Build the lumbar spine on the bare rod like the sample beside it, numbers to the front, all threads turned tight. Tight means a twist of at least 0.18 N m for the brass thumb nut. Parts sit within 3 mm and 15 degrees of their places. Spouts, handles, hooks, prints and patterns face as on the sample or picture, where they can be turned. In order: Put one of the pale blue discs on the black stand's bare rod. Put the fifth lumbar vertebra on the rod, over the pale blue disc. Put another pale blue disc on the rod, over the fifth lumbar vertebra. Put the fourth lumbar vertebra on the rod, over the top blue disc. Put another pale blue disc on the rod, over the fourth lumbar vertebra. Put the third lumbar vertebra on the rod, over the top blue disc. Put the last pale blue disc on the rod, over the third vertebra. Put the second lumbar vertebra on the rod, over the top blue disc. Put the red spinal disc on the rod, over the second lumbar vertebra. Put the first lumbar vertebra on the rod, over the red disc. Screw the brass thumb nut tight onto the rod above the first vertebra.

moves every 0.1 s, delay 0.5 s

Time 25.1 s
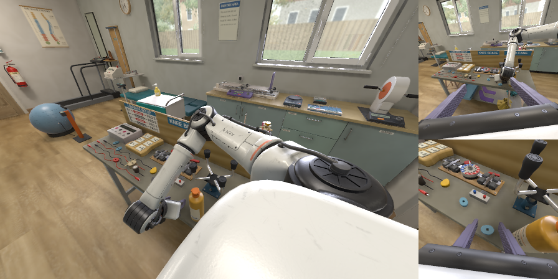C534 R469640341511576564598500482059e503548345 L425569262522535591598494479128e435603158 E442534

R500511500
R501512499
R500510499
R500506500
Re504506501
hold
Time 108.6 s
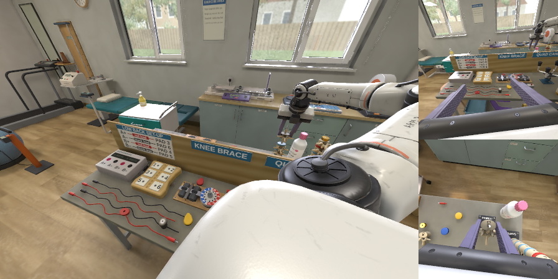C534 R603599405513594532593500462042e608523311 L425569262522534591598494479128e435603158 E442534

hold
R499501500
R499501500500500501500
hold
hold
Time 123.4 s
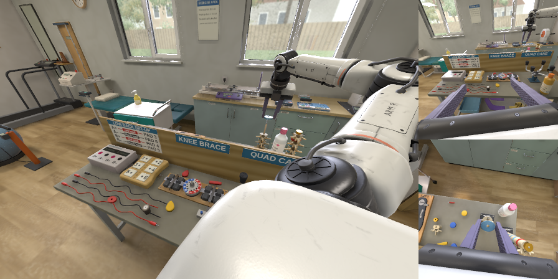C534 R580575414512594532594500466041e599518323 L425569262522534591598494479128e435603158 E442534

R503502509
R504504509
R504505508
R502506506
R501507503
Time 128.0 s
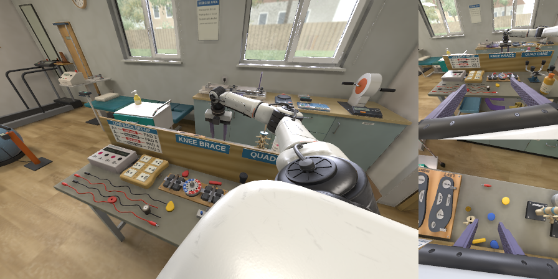C534 R516612421506598519594500467057e564550351 L425569262522535591598494479128e435603158 E442534

R500527501
R501516501
R501507500
R500502500
hold
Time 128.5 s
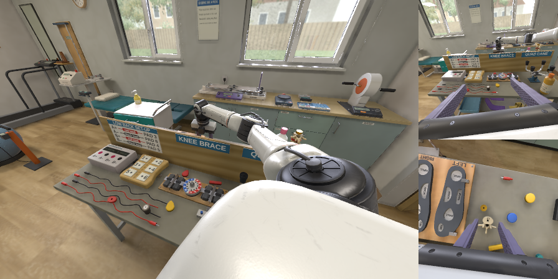C535 R500630424506599516595499468057e540559353 L425569262522535591598494479128e435603158 E442534

hold
hold
R500504501
R501510502
R500516501
R500519500
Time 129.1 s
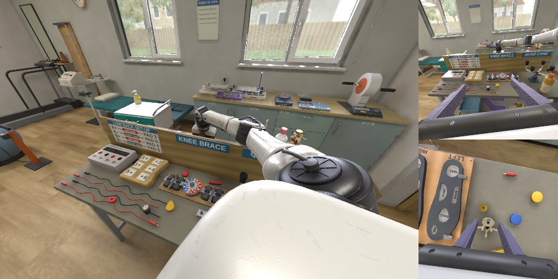C534 R500636424505599516595500469057e539562352 L425569262522535591598494479128e434603158 E442534

R500516500
R500511500
R500505500
hold
hold
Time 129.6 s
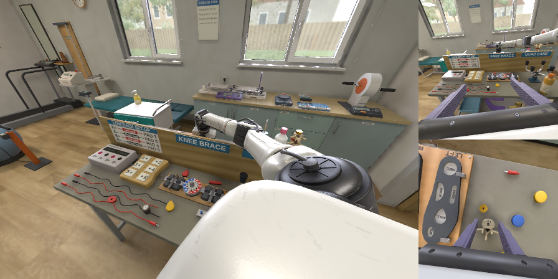C535 R499641425505599516595500469057e537563352 L425569262522535591598494479128e434603158 E442534

R500500500500500500475
R500500500
hold
hold
hold
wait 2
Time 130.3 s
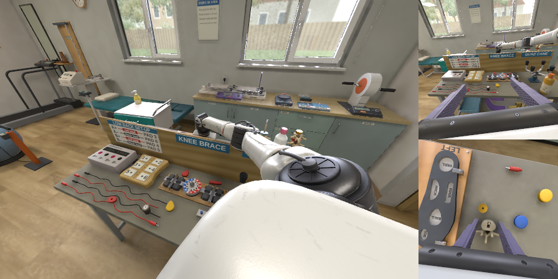C534 R500646425505599516595500469057e535565351 L425569262522534591598494479128e434603159 E442534

hold
R500493500500500500504
R501485500
R509474499
R517465497
R526462496
R532462495
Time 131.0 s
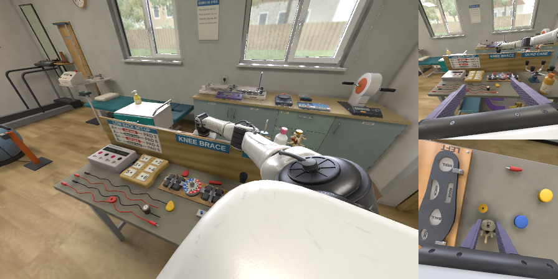C535 R500645425505599516595500469040e535565351 L425569262522535591598494479128e434603158 E442534

R536464495
R537465495
R537466494499501500500
R538467494
R538466495
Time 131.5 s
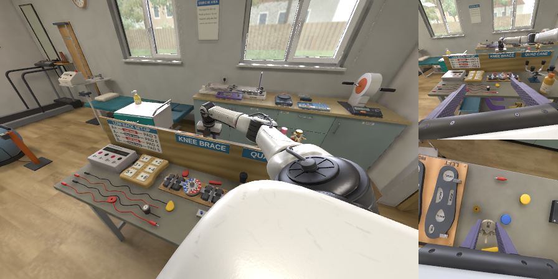C534 R508628424505598517595501469040e548559353 L425569262522534591598494479128e434603158 E442534

R538467495
R539468494500501500500
R539467494
R539467495
R538467495
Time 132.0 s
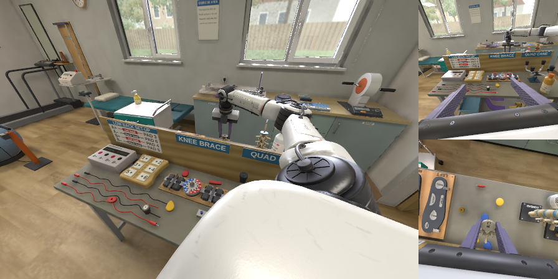C535 R529609421505598517595500468040e569547350 L425569262522534591598494479128e434603158 E442534

R539468495499501499500
R539468495
R540469494500501500500
R540471494
R537478495
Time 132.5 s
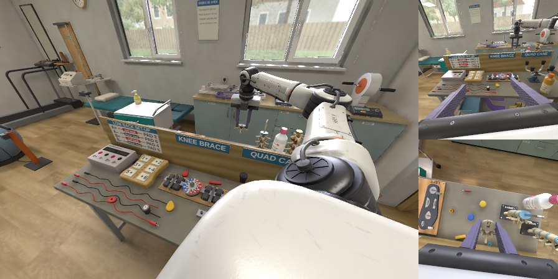C534 R551590418505598517594501467040e583534342 L425569262522534591598494479128e434603159 E442534

R530488496
R518499498
R506507499
R501507500
hold
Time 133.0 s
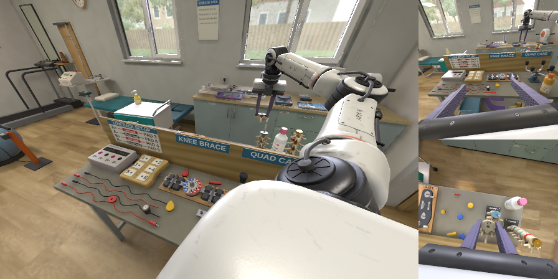C534 R573573415505599516594501466040e591526335 L425569262522534591598494479128e434603159 E442534

hold
hold
R501501503500501500500
R502502507
R503503509
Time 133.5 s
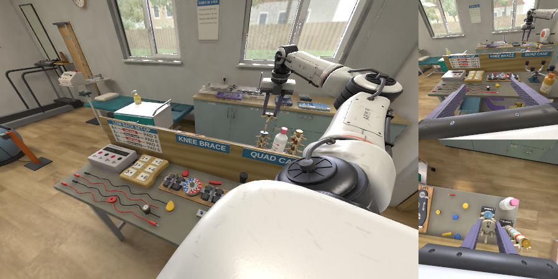C535 R580573414506599516594500466040e594524332 L425569262522534591598494479128e434603158 E442534

R504503509
R503504507
R502506505501501499500
R501507503
R500507501500500500500
R500510500
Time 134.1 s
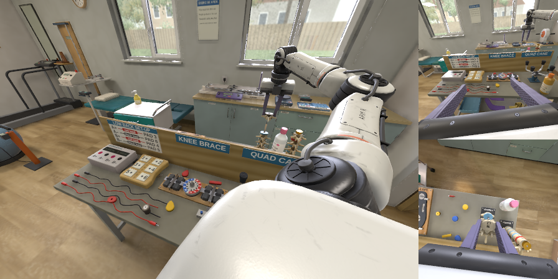C535 R581574416506599516594500465040e592525334 L425569262522535591598494479128e434603158 E442534

R500512500
R500513500
R500514499
R500518500
R500522500
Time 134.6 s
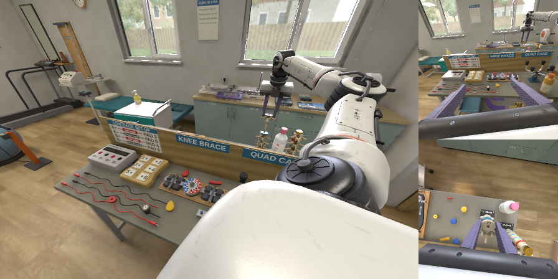C534 R582578418507598516593500464040e591526335 L425569262522535591598494479128e434603158 E442534

R500525500
R500525500
R500519500
R500511500
R500504500
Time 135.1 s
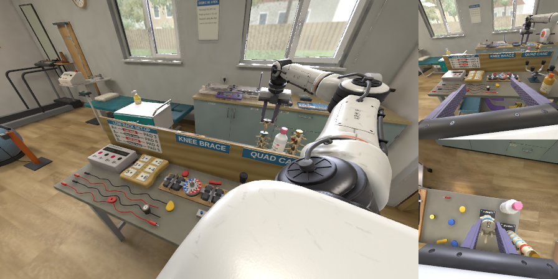C534 R582586418506598516593500464040e592527334 L425569262522534591598494479128e434603159 E442534

R500501499500500500513
hold
R500501500
hold
hold
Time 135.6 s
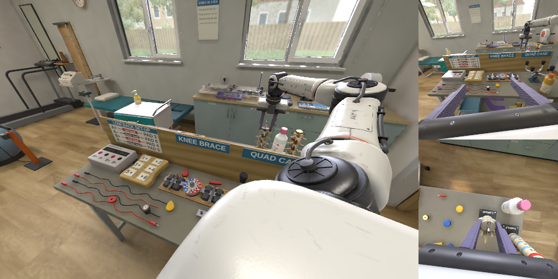C535 R582597418506598516593500464040e592528334 L425569262522535591598494479128e434603158 E442534

hold
R500492499e502503499
R499483497
R493475488500498500500
R487471477501495500500
R477477468502492500500
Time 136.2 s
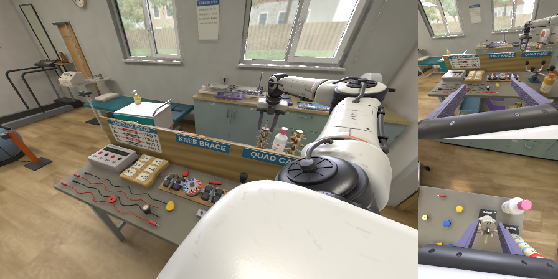C535 R582597418506598516593500464053e592528334 L425569262522534591598494479128e434603158 E442534

R467486463502490499494
R459492466502489499500
R454494471502489500500e505498492
R450495476502489501500e500503501
R448495480502489501500
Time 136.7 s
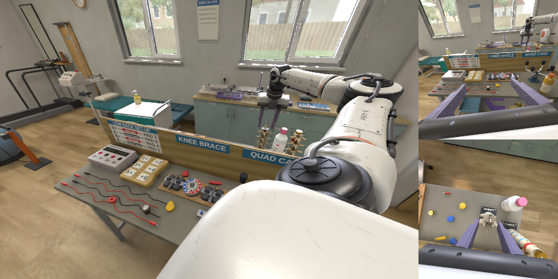C535 R578588413506598517595500468053e596525329 L425569262522535591598494479128e435604158 E442534

R447495481501489500500
R447497481501489500500
R447498482502489501500
R448499482502489501500
R448501482502489501500
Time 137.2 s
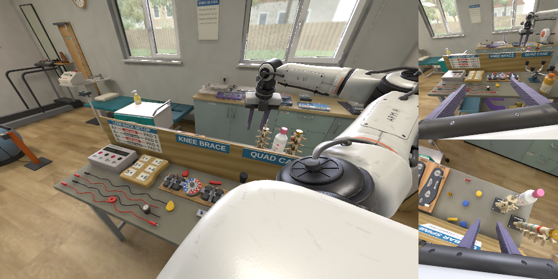C534 R556582396503597524599500487047e601521322 L425569262522535591598494479128e434603159 E442534

R447503482502488501500
R447505483503488501500
R447507484503489501500
R448510484502489501500
R448511484502489501500
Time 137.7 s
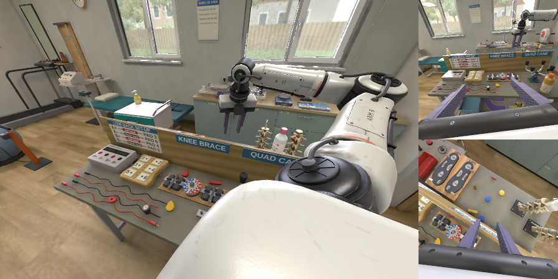C534 R526580385498596528600500509047e594525332 L425569262522535591598494479128e435603158 E442534

R447512485502489501500e456528517
R447514486503489501500
R448514486503489502500
R449515485502489502500
R449516486502489502500
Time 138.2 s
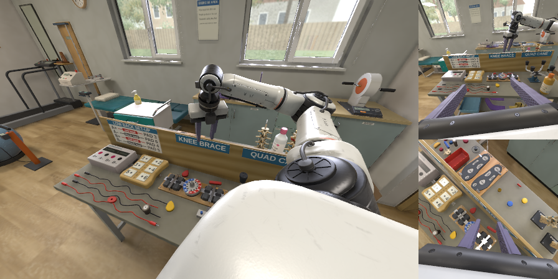C534 R497584376490594531595500530047e575541347 L425569262522535591598494479128e435603158 E442534

R448517486502489502500
R448517486503489502500
R449518486503489502500
R449519486502489503500
R450519487502489503500
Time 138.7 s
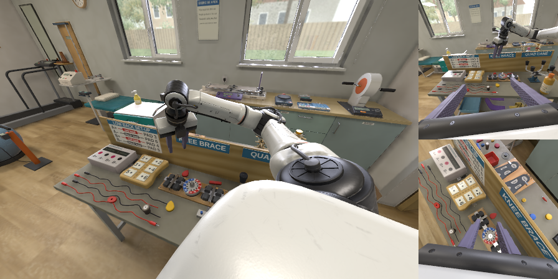C534 R468591368482593532587500550047e550554353 L425569262522535591598494479128e434603158 E442534

R450519487502489503500
R449520486502489503500
R450521486502489503500
R451522487501490503500
R451523488501490503500
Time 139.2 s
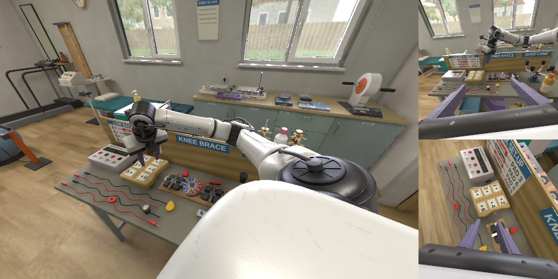C534 R439601360472591531575500567047e528563351 L425569262522535591598494479128e435603158 E442534

R453526488501490503500
R458532489502491503500
R466537491501493503500
R481541496500496502500
R495541500
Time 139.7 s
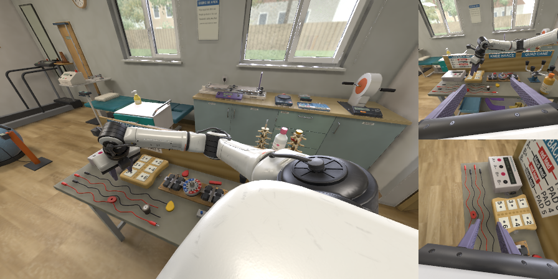C534 R411613352463589528559500581047e509568343 L425569262522535591598494479128e434603158 E442534

R501532501
R501519501
R501509501
hold
hold
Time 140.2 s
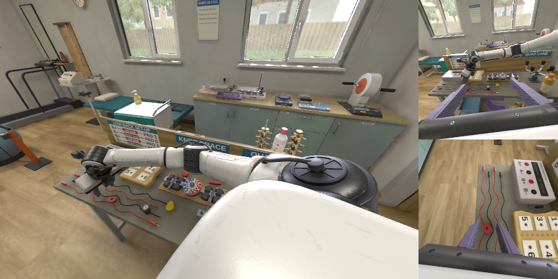C534 R390631347456587523547500588047e495572332 L425569262522535591598494479128e435603159 E442534

hold
R500506501
R500511501
R500513501
R500510500
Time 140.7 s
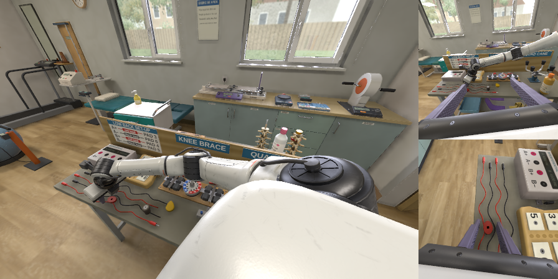C535 R391641347456587523547500588047e495576330 L425569262522535591598494479128e435603158 E442534

R500506500
R500502500
hold
R500500500500501500476
hold
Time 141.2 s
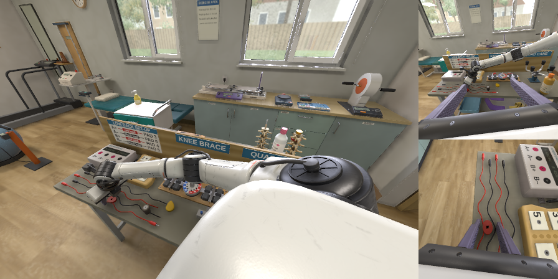C534 R391645347456587523547500588047e495577329 L425569262522535591598494479128e435603158 E442534

hold
hold
hold
hold
R500492500
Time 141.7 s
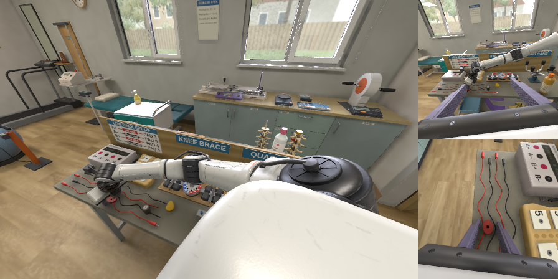C534 R391646347456587523548500588045e495578328 L425569262522534591598494479128e435603158 E442534

R503483501
R513474504
R525469507
R536468510
R542470512
R544472513
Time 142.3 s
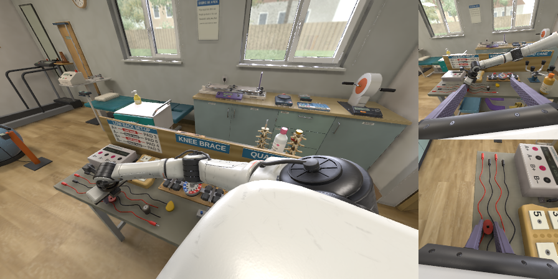C535 R391644347456587524548500588030e495577329 L425569262522534591598494479128e435603158 E442534

R544473513500501499500
R545474513
R545474514
R546474514
R546475514499501499500
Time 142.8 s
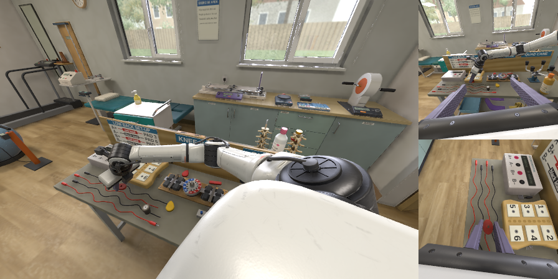C535 R408627352455586524548500588030e511574341 L425569261522534591598494479128e435603158 E442534

R546475514
R546475514
R546476514500501500500
R546477514
R546477514
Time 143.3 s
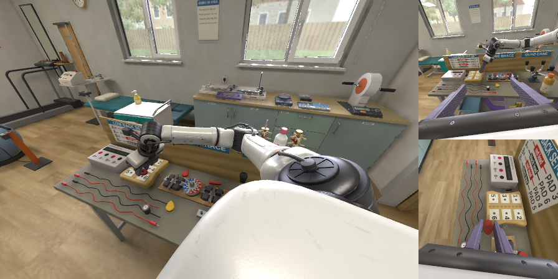C535 R433612360456586525549500587030e534566350 L425569262522534591598494479128e435603158 E442534

R546477514
R547478515
R547478515500501499500
R547479515
R547480515
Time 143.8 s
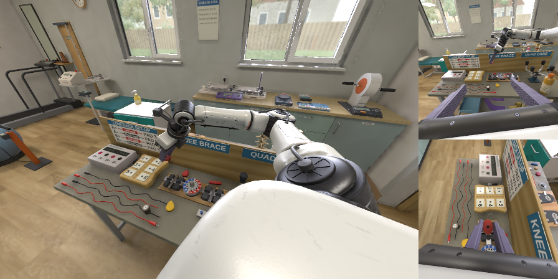C535 R459598367456586525550500587030e560553352 L425569262522534591598494479128e435603158 E442534

R548482516499501500500e533471468
R548483517e530480468
R548485518500501500500
R549486518
R549488519
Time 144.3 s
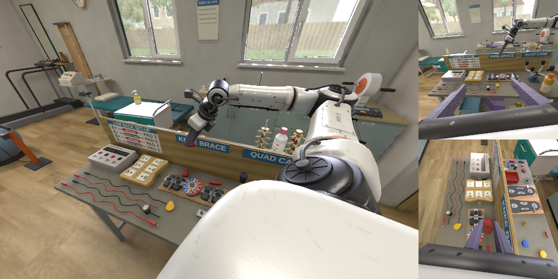C535 R485586376457587526551500586030e585533341 L425569262522534591598494479128e435603158 E442534

R549490519
R549492519500501499500
R550493519e510504486
R550493520e507506491
R549494520500501499500e505505493
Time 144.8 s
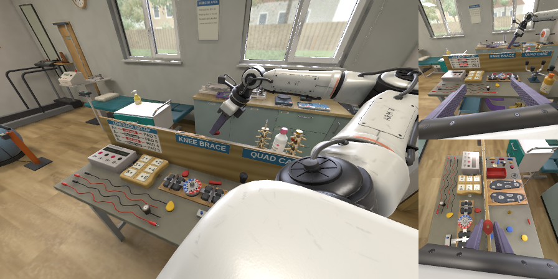C534 R512577385457586526552500585030e600521323 L425569262522534591598494479128e435603158 E442534

R549495520
R550494520
R550495520500501500500
R549497520
R549497521501501499500
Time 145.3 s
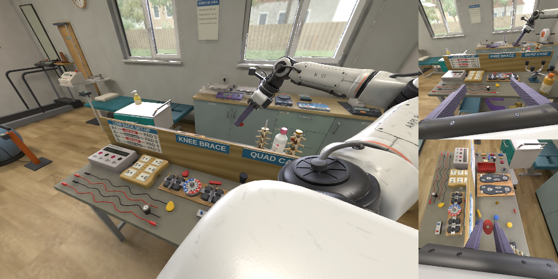C534 R540573396457587526553501585030e606522314 L425569262522534591598494479128e435603158 E442534

R549498521
R544502518500501499500
R537506516
R522510510
R508512504
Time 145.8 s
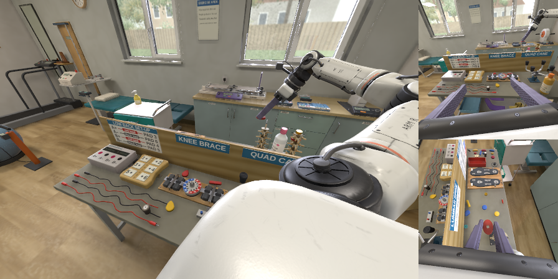C534 R568570407457586526554501584030e606524315 L425569262522534591598494479128e435603158 E442534

R501507501
R500502500
hold
hold
hold
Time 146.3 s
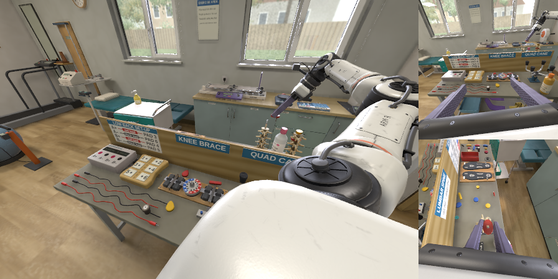C535 R586573414458587527554501584030e602527323 L425569261522535591598494479128e435603158 E442534

R495501503
R491501506500501500500
R488502508
R488504508
R490505507
R493506504
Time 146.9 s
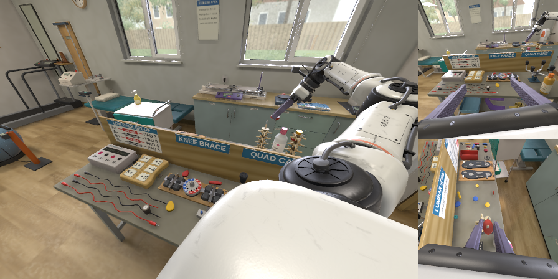C534 R587574414458587527554500584030e602527323 L425569262522534591598494479128e435603158 E442534

R497507502
R499508501
R500510500
R500513500
R501514500
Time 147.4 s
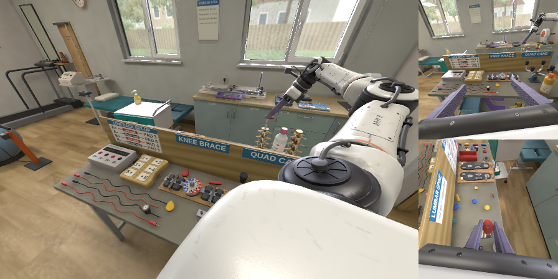C535 R581576418458587527555500583030e600528326 L425569262522535591598494479128e435603158 E442534

R500514500
R500517500
R500519500
R501515500e502509498
R500510500e501506499
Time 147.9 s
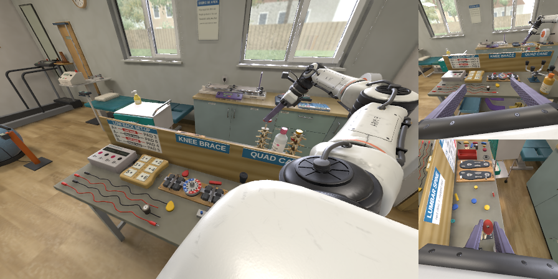C534 R580581419458587527555500583030e600529326 L425569262522534591598494479128e435603158 E442534

R500505500
R500502500500500500513
hold
hold
hold
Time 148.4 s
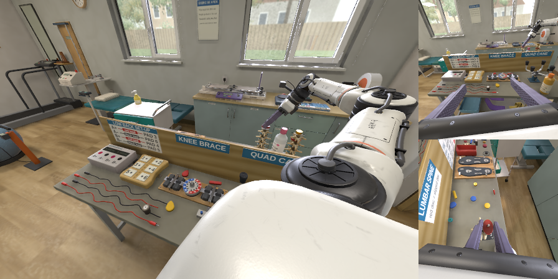C535 R580590419458587527555500583030e601532325 L425569261522535591598494479128e435603158 E442534

hold
hold
hold
hold
R502493499
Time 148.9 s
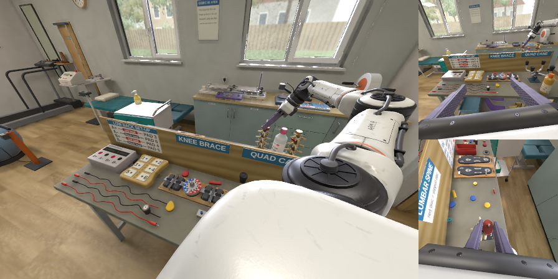C534 R580592419458587527555500583038e601533326 L425569262522534591598494479128e435603158 E442534

R503484498500501500500
R504472496500505499500
R505465495499509499500
R502470494499514499500
R498480494499517499512
R494488494498518499500
R491493493498518499500
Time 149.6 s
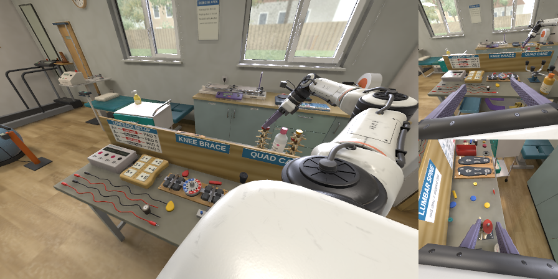C535 R581588418458586528556500583043e601532325 L425569262522535591598494479128e435603158 E442534

R488497493498518499500e503486487
R487499493498519499500e501487490
R487502494498519499500e497483494
R487504494498519500500e495482496
R487505494498518500500e493484500
